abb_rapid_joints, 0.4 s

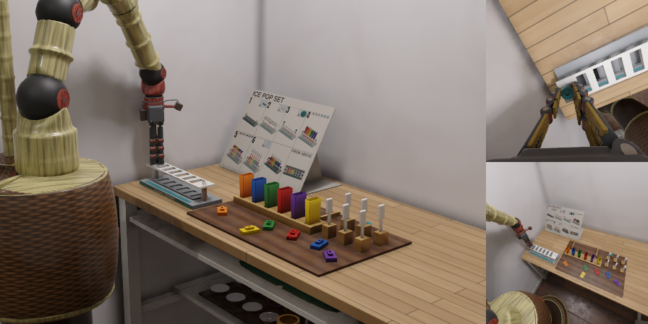R joints -44 25 34 84 -1 36 -125, 456 416 90, 0 0 -100, -17 -98 0, 26. Torso joints 264. Base. Camera -292 -1901 767, 40 87 -28, 91 -42 0
MoveAbsJ [-44.4,24.8,34.5,83.9,-0.5,36.5,-125.2], vmax, fine, tool0;
g_MoveTo 26.2;
Set_torso [264.4];
Set_base [0.0,0.0,0.0];

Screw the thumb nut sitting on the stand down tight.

MoveAbsJ [-44.4,24.7,34.5,84.0,-0.5,36.4,-124.8], vmax, fine, tool0;
g_MoveTo 15.8;
